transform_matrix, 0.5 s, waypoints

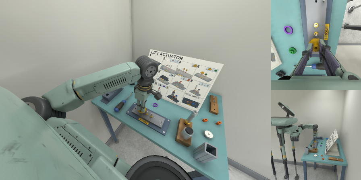R 505 177 73, 0 0 -100, -100 0 0, 18. Base. Camera 226 45 486, 62 40 -68, 54 -84 0
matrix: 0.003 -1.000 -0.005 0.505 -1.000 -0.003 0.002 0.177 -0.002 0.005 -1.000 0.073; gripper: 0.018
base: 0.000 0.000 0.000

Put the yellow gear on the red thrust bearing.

matrix: 0.005 -1.000 0.004 0.505 -1.000 -0.005 0.002 0.177 -0.002 -0.004 -1.000 0.069; gripper: 0.000
